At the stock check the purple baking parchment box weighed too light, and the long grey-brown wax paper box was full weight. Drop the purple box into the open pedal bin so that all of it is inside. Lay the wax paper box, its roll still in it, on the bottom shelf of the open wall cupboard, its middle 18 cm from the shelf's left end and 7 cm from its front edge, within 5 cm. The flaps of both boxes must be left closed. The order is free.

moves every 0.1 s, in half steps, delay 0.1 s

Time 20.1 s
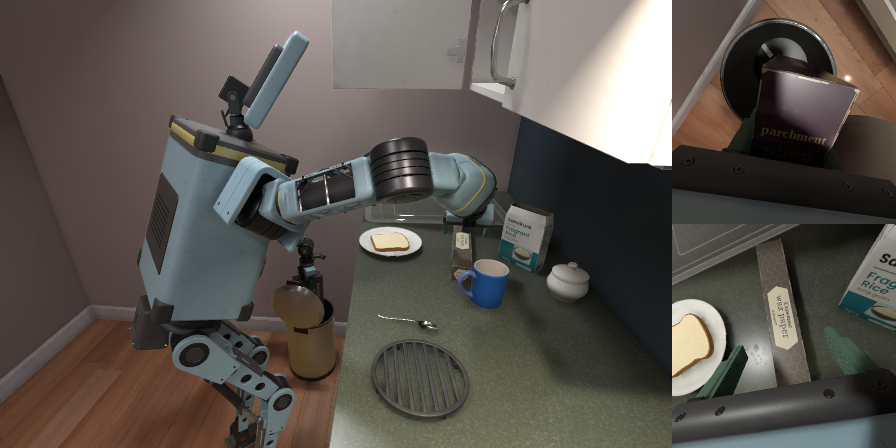C525 R591617474519579559595499470094e528546392 L464749600500600500538500408049e419632596

L501498502500500500540
L500498500500500500540
L500500500500500500540
L500500500500500500528
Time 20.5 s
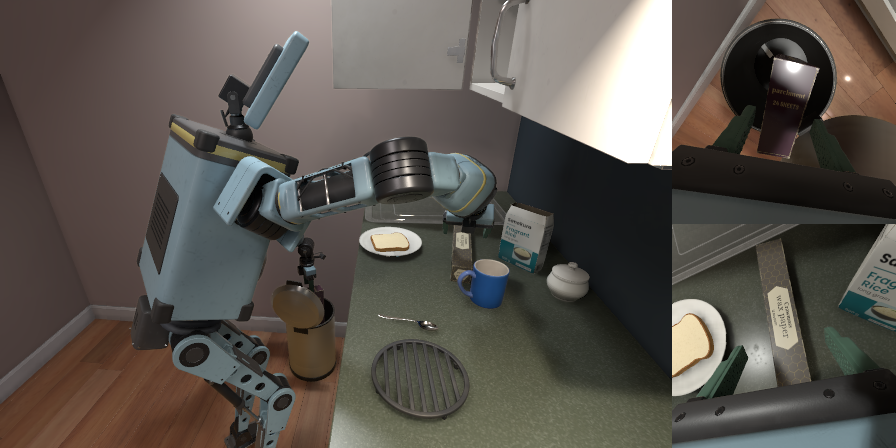C525 R591617474519579559595499470094e528546392 L464749600500600500538500408082e419632596

L500500500
hold
hold
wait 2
R501510502 L500490500
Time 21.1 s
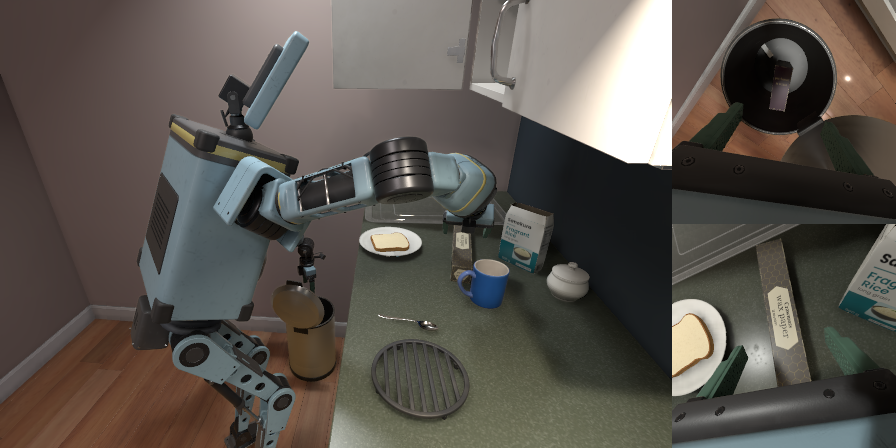C525 R591617474519579559595499470094e528546392 L464749601500600500538500408096e419632596

R500524504500502500497 L500476500
R502544510 L501458502
R504560514501500502497 L498442501
R504562514 L500426500
